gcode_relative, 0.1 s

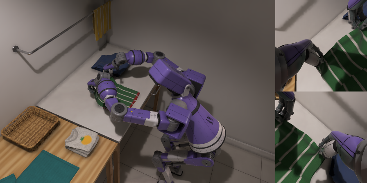R 701 -98 914, 1 -1 -100, 99 14 0, 0, tips 17 48 121, 25 58 126, 4 56 125, -13 50 121. L 701 89 914, 0 0 -100, -99 14 0, 0, tips 20 -46 121, 21 -59 126, 3 -51 124, -13 -50 122. Base. Camera -20 1036 2032, 27 -67 -69, -90 -42 5

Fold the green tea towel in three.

T1 G91 G1 X-2.5 Y-0.7 Z7.0 A0.2 B-0.9 C0.0 S0.0
T2 G91 G1 X-3.0 Y0.6 Z6.8 A-0.1 B-0.3 C0.5 S0.0
